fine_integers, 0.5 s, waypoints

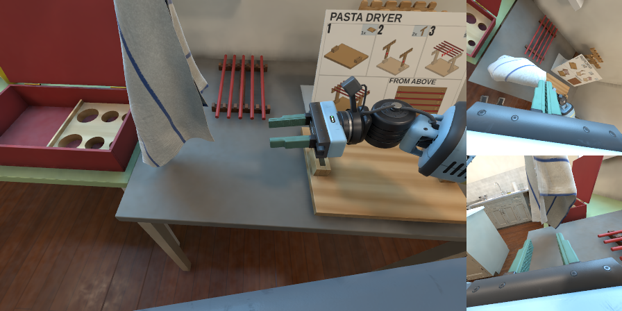R 493 -138 166, 19 97 -17, 98 -19 -1, 45. L 551 67 525, 40 -40 -82, 8 -88 47, 2. Base. Head -8 53. Camera 195 -10 502, 60 -8 -80, -14 -99 0
49255,-13789,16609,-14908,-12106,-12441,4456,55102,6729,52547,26176,2425,5281,155,0,0,0,-1381,9244

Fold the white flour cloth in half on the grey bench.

49252,-13815,16624,-14913,-12099,-12449,4456,55086,6721,52524,26176,2436,5281,30,0,-1,0,-1395,9229
